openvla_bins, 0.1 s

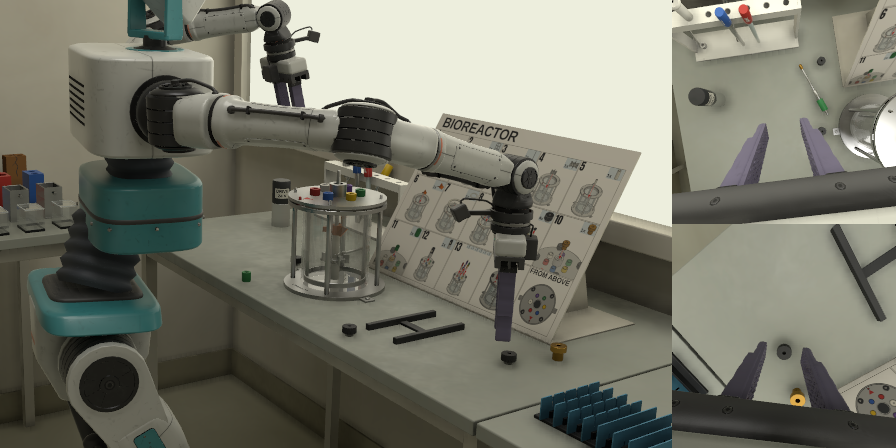R 277 172 1616, -3 97 22, 14 -22 97, 50. L -91 -213 2197, 17 92 35, 56 21 -81, 47. Base. Camera 607, 4 -97 -24

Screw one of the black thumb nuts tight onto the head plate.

129 130 128 129 126 127 100 128 128 130 128 131 129 93 128 128 128
